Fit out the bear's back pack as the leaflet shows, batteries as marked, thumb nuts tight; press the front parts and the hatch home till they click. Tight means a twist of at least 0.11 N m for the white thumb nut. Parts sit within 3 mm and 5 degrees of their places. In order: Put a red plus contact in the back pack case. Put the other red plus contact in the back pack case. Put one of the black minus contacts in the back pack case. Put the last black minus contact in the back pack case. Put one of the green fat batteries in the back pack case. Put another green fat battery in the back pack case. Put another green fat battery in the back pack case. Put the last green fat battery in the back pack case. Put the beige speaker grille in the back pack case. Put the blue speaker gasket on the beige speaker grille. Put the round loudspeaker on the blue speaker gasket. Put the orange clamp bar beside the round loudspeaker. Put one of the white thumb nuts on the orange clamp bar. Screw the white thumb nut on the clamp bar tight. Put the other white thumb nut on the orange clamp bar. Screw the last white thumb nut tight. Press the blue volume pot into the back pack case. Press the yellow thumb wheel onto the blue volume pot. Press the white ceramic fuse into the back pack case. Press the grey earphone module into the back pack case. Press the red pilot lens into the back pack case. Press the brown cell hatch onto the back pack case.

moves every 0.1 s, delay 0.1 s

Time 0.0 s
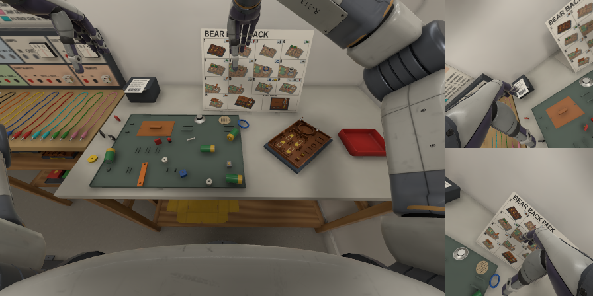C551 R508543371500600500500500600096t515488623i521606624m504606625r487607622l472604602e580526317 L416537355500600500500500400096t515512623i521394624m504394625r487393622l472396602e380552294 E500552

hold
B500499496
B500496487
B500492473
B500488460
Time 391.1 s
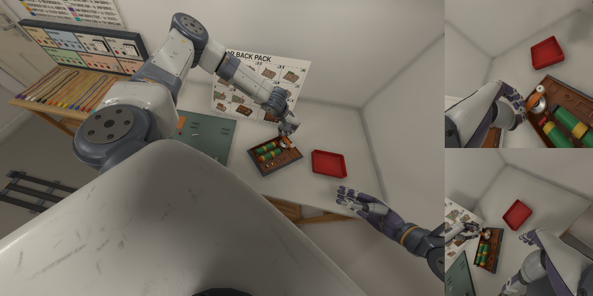C560 R595619278426541553566560546096t515488623i521606624m504606625r487607622l472604602e614569159 L571638352500600500402500482013t516468625i524442625m506440626r490457556l478459551e475551365 E547560

L500500500500473500500t500504500i500493500r500501504l500501503
L500501500500468500500r500502507l501502506
L501501500501465500500t500499500i499500500e517513496
L501501499501460500500r500499503l500500503
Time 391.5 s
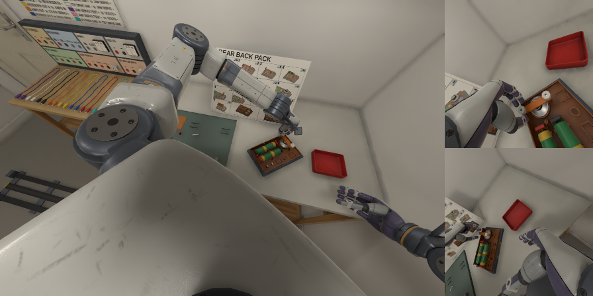C560 R595619278426541553566560546096t515488623i521606624m504606625r487607622l472604602e614569159 L571637352500600499414500450025t516474625i524433625m506433626r490459561l478460555e476556364 E547560

L501500500500457501500r500500502l500500502
L500500500500454501500r500500502e533513490
L500500500500453501500m501501499
L500500500501452501500r500501501e538514484
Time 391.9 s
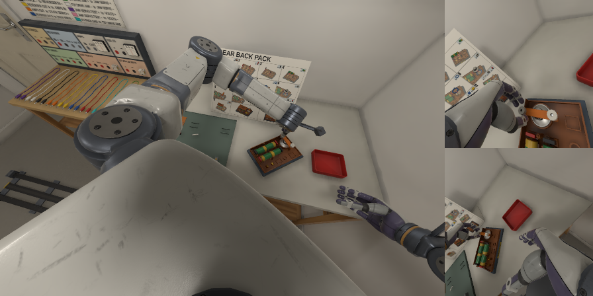C560 R595619278426541553566560546096t515488623i521606624m504606625r487607622l472604602e614569159 L571637352500600499457499410025t516473625i523434625m506433626r490459565l479461559e487562361 E547560

L500501500500451501500l500500501
L500501499500454501500e533514482
L500501499500459501500
L500500500500475501500
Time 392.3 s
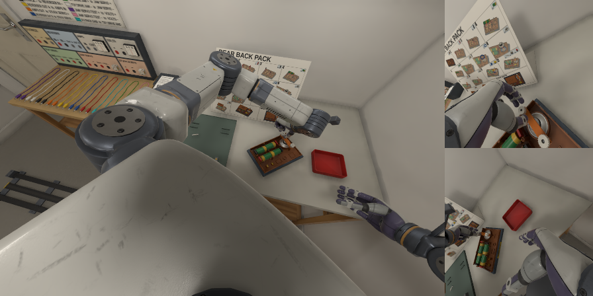C560 R595619278426541553566560546096t515488623i521606624m504606625r487607622l472604602e614569159 L571637352500600500523500403024t516473625i523434625m507434625r490460566l478461560e501568355 E547560

L500501500500490501500
hold
L499500500
hold
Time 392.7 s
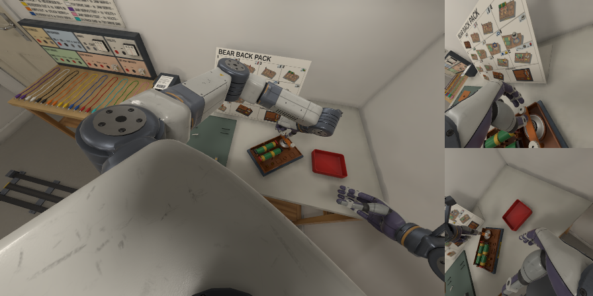C560 R595618278426541553566560546096t515488623i521606624m504606625r487607622l472604602e614569159 L571637352500600500544500410024t516473625i523434625m507434625r490460566l478461560e505570352 E547560

Lt499494499i500505500m500504500
L500502500
L500503500500501500500t500495500i500505500m500504501
L500502500t500497500i500505500m500504500
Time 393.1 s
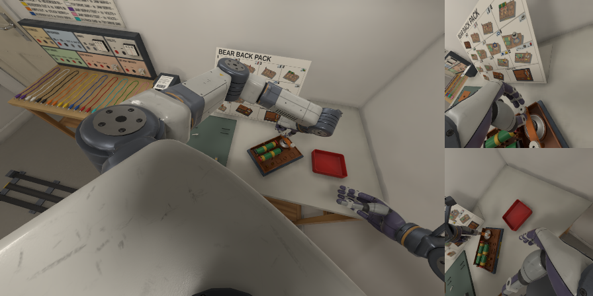C560 R595618278426541553566560546096t515488623i521606624m504606625r487607622l472604602e614569159 L571637352500600500544500410016t515469624i523438625m507437625r490460566l478461560e505570352 E547560

L500500501500502500500t500502500i500505500m500505500
Li500501500m500506500
L500500500500505500500t501494499i500501499m499501499
L501500499500512500500t501487497i499504498m499503497r500499498l501500498
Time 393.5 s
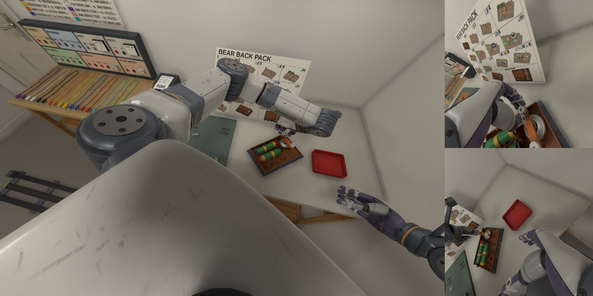C560 R595618278426541553566560546096t515488623i521606624m504606625r487607622l472604602e614569159 L571638352499600500542500409013t515470624i524442626m507441626r490460566l478461560e505570352 E547560

L501500499500524499500t501486496i499506498m499504497r500500497e486490510
L500500500500538499500t501489497m500506498r500500497l501500497
L500500501500548500500i499506498r500500497
L500500500500552500500t500490497r500500497l500500498e464482518
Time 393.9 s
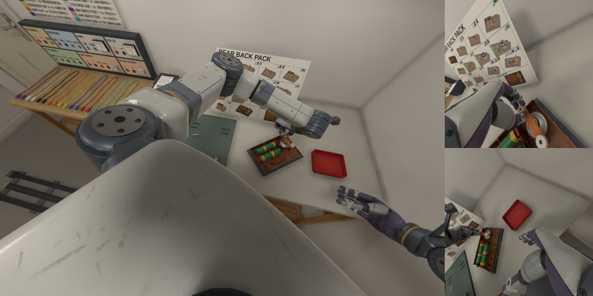C560 R595618278426541553566560546096t515488623i521606624m504606625r487607622l472604602e614569159 L571638352500600500511500401009t515466624i524442625m506441625r490460563l479461558e499567356 E547560

L500500500500552500500t500487496i499506498m500505497r500500497l500500498
L500500500499549500500t500485495i499507498m500506497r500500497l500500498
L500500500499546500500t500484494l500499498e467486510
L500499500499542499500r500499497l500499498
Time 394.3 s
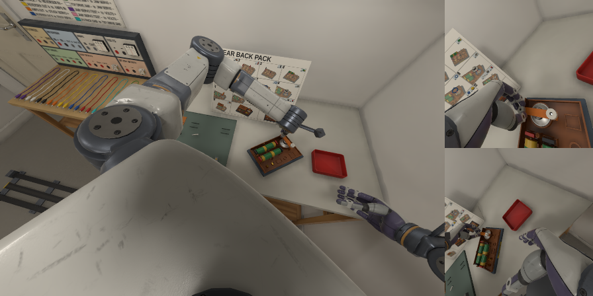C560 R595618278426541553566560546096t515488623i521606624m504606625r487607622l472604602e614569159 L571638352499600500443500418009t516466624i524442625m506442625r490460560l479460555e484560362 E547560

L500499500499538499500i498507497l500499498
L500500500500534499500t499485495i498508497m500507497l500499498e486483504
L501500499500530499500r499499499
L501500499500526500500
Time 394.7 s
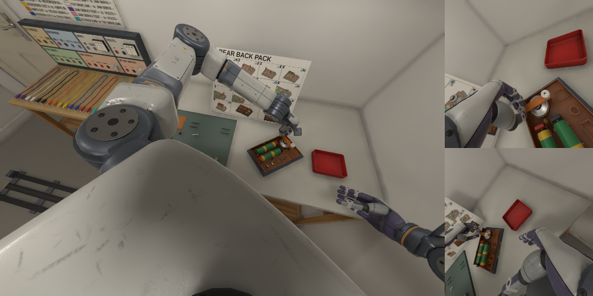C560 R595618278426541553566560546096t515488623i521606624m504606625r487607622l472604602e614569159 L571638351500600500408500461008t516465624i524442625m506442625r491459557l478459552e476554364 E547560

L500499500499519500500
L500499500499510500500r500498499
hold
hold
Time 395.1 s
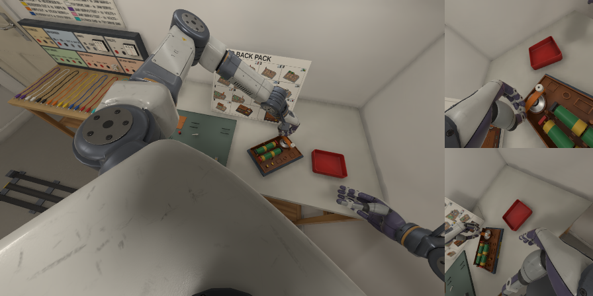C560 R595618278426541553566560546096t515488623i521606624m504606625r487607622l472604602e614569159 L570638352500600500401500487009t515466624i524443625m507442625r490458556l478459552e476548365 E547560

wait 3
L500499499
hold
hold
L500497499500498500500t500492498i499504499m500503499
L500496499500496500500t501500500i500500501m500501500
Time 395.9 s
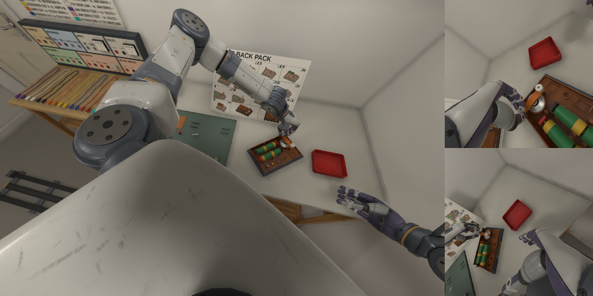C560 R595618278426541553566560546096t515488623i521606624m504606625r487607622l472604602e614569159 L570638351500600499401500487009t515466624i524443625m507441625r490457556l478459551e476548364 E547560

L500497499500493500500t500502500i500498500m500498500
L500498499501488500500t500504499i500496499m500496499
L500499499501478500500t500505499i500492499m500494499r500501502l500501502
L500500500500468500500t500504500m500494500r500503503l500501504e504518498
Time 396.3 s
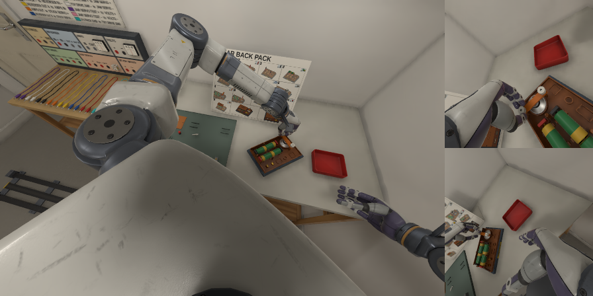C560 R595618278426541553566560546096t515488623i521606624m504606625r487607622l472604602e614569159 L570637351500600500404500473016t515469624i524439625m507438625r490457556l478459551e475551365 E547560

L501500501500460500500m500497501r500501505l500501503
L501501500500455500500r500501503l501502503e524516494
L501501500500450500500r500500502l501502503
L501500500501446500500r500500502l501501503e542516487
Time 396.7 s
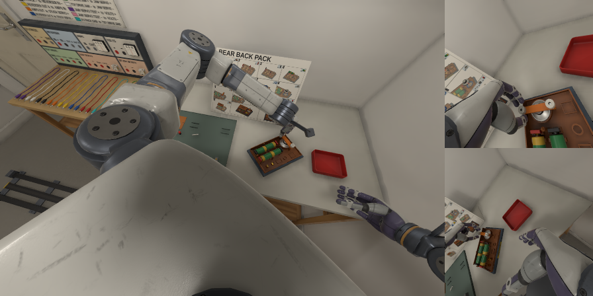C560 R595619278426541553566560546096t515488623i521606624m504606625r487607622l472604602e614569159 L571637351500600499434500425024t515473624i524434625m507433626r490459561l478461556e480558363 E547560

L500500500501443501500r500500502
L500500500500442501500r500500502e544517481
L500501500500443501500r500500502l500500501
L500501500500450501500r500500502
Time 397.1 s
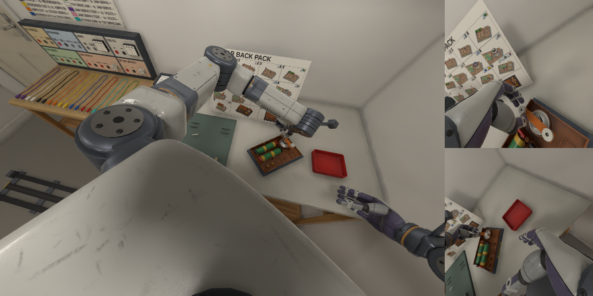C560 R595618278426541553566560546096t515488623i521606624m504606625r487607622l472604602e614569159 L571637352501600500508499400024t515473624i524434625m507434626r490459563l479461558e496565358 E547560

L499501499500469502500r500500502l500499501
L499501500500487501500
hold
hold
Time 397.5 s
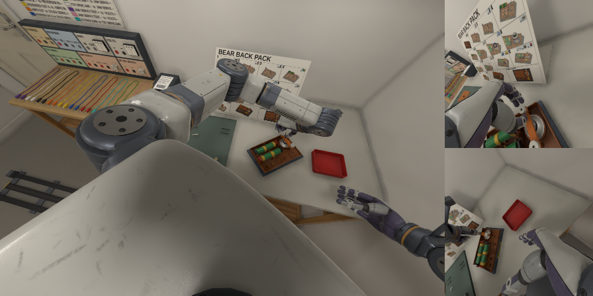C560 R595618278426541553566560546096t515488623i521606624m504606625r487607622l472604602e614569159 L571637352500600500544500410024t515473624i524434625m507434626r490459565l478461559e505570352 E547560

L500500500
Lt500496501i500503501m500506500
L500502500500501501500
L500503500t500495500i500505500m500506499
L500502500500501500500t500494500i500506500m500506500
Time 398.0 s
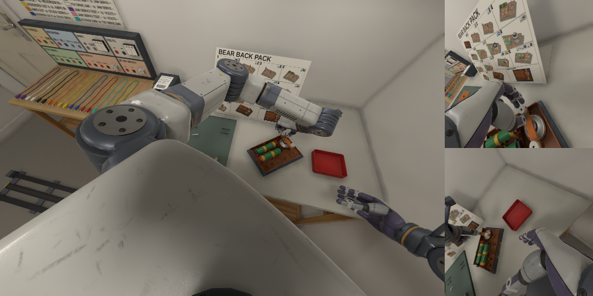C560 R595618278426541553566560546096t515488623i521606624m504606625r487607622l472604602e614569159 L571637352500600500544500410018t515470625i524436626m507438626r490459566l478461559e505570352 E547560

Lt500494500i500506500m500506500
L500500500500502500500t500500499i500506500m499500500
L500501500500506500500t500496499i499502500m499503499e497495503
L500501500500512500500t501489497i499504498m499506497
